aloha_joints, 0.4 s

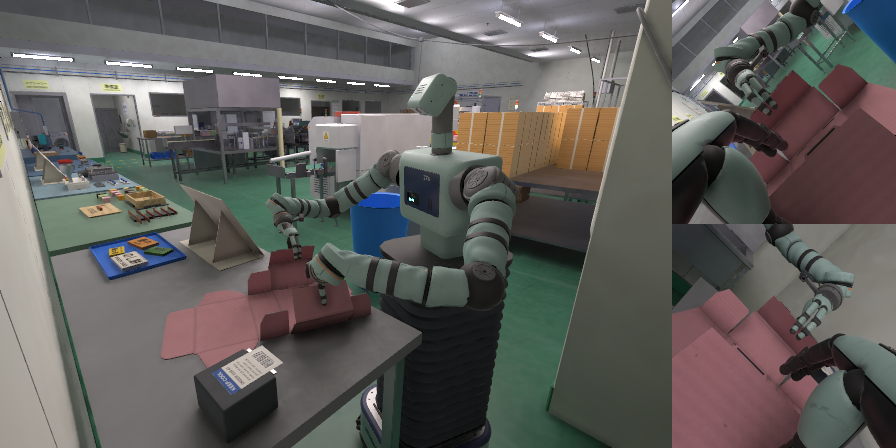R joints 41 38 -24 90 124 -89 -32, 477 -107 118, 0 34 -94, -1 94 34, 81, tips 13 -17 99, 18 81 106, 3 86 105. L joints 47 50 -40 92 131 -72 -40, 475 116 119, 0 -34 -94, -1 94 -34, 81, tips 13 16 99, 18 -81 106, 3 -86 106. Torso joints 291. Base. Camera 701 859 545, -34 -89 -31, -93 36 -1
[0.821, 0.880, -0.700, 1.612, 2.288, -1.251, -0.696, 1.00, 0.013, 0.016, 0.099, 0.018, -0.081, 0.106, 0.003, -0.086, 0.106, 0.719, 0.668, -0.428, 1.572, 2.168, -1.547, -0.551, 1.00, 0.013, -0.017, 0.099, 0.018, 0.081, 0.106, 0.003, 0.086, 0.105, 0.291, 0.000, 0.000, 0.000]

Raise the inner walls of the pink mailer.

[1.108, 0.943, -0.890, 1.748, 2.098, -1.287, -0.186, 1.00, 0.013, 0.015, 0.100, 0.018, -0.082, 0.106, 0.003, -0.086, 0.106, 0.876, 0.799, -0.557, 1.818, 2.064, -1.585, -0.210, 1.00, 0.013, -0.015, 0.100, 0.018, 0.082, 0.106, 0.003, 0.086, 0.105, 0.291, 0.000, 0.000, 0.000]
